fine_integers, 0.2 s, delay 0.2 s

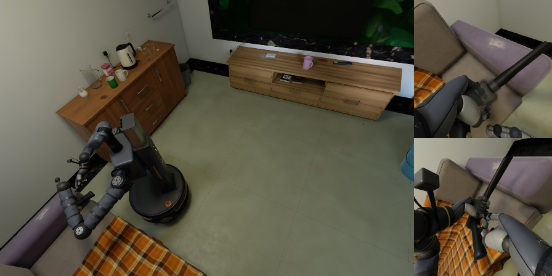R 387 93 738, -27 95 -14, 82 15 -56, 0, tips 32 78 95, 28 110 121, 5 40 64, -10 37 59, -22 37 55. L 487 133 674, -13 -27 -95, -86 -45 25, 14, tips 16 -28 122, 21 -62 124, 4 -53 125, -13 -58 121, -28 -71 109. Base. Camera -448 1025 1961, -7 -63 -77, -95 29 -15
38659,9318,73759,-14146,-10142,-5128,0,3233,7770,9456,2827,10971,12124,529,3979,6393,-961,3729,5869,-2207,3735,5452,48650,13287,67412,24390,-14463,340,1408,1595,-2846,12243,2094,-6211,12392,442,-5296,12485,-1275,-5803,12126,-2766,-7141,10904,0,0,0

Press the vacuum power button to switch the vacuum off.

37848,11104,73011,-14152,-10314,-5261,0,3294,7753,9439,2825,10987,12119,526,3980,6384,-973,3715,5916,-2192,3738,5449,48596,13332,67547,24392,-14467,264,0,1606,-4940,11636,2097,-5290,12156,464,-5012,12380,-1206,-5392,12016,-2713,-6941,10894,2,0,-2
